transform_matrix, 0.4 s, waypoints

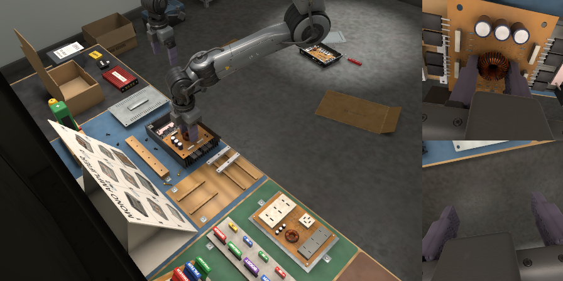R 109 -220 172, 0 0 -100, 0 -100 0, 94. L 258 90 95, 0 0 -100, 0 -100 0, 36. Base. Camera 645 706 868, -40 -53 -75, -74 66 -7
right matrix: 1.000 -0.001 0.003 0.109 -0.001 -1.000 -0.003 -0.220 0.003 0.003 -1.000 0.172; gripper: 0.094
left matrix: 1.000 0.001 -0.001 0.258 0.001 -1.000 0.005 0.090 -0.001 -0.005 -1.000 0.095; gripper: 0.036
base: 0.000 0.000 0.000

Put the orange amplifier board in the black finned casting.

right matrix: 1.000 0.000 0.003 0.110 0.000 -1.000 -0.003 -0.220 0.003 0.003 -1.000 0.172
left matrix: 1.000 0.008 -0.001 0.222 0.008 -1.000 0.004 0.027 -0.001 -0.004 -1.000 0.095; gripper: 0.026
